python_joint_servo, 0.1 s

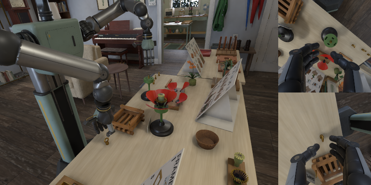R joints 104 34 -127 102 -61 17 -9, 470 -202 87, -20 6 -98, -94 27 21, 26, tips 0 -23 145, 23 21 146, 0 21 146, -23 21 147. L joints 129 48 -124 108 -76 23 84, 511 287 278, 1 -4 -100, -48 88 -4, 30, tips 0 25 145, 23 -23 147, 0 -23 147, -23 -23 147. Torso joints 745. Base. Camera 899 -657 607, -40 79 -48, 91 41 -7
right.servo_j([1.814, 0.601, -2.220, 1.780, -1.064, 0.303, -0.157])
right.gripper.move(0.026)
right.move_thumb(0.000, -0.023, 0.145)
right.move_index(0.023, 0.021, 0.146)
right.move_middle(0.000, 0.021, 0.146)
right.move_ring(-0.023, 0.021, 0.147)
left.servo_j([2.248, 0.836, -2.171, 1.888, -1.326, 0.401, 1.474])
left.gripper.move(0.030)
left.move_thumb(0.000, 0.025, 0.145)
left.move_index(0.023, -0.023, 0.147)
left.move_middle(0.000, -0.023, 0.147)
left.move_ring(-0.023, -0.023, 0.147)
torso.move(0.745)
base.move(0.000, 0.000, 0.000)

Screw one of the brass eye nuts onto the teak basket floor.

right.servo_j([1.772, 0.612, -2.188, 1.768, -1.079, 0.273, -0.171])
right.move_thumb(0.000, -0.023, 0.144)
right.move_index(0.023, 0.022, 0.146)
left.servo_j([2.343, 0.840, -2.267, 1.789, -1.377, 0.459, 1.420])
left.move_index(0.023, -0.022, 0.147)
left.move_ring(-0.023, -0.022, 0.147)
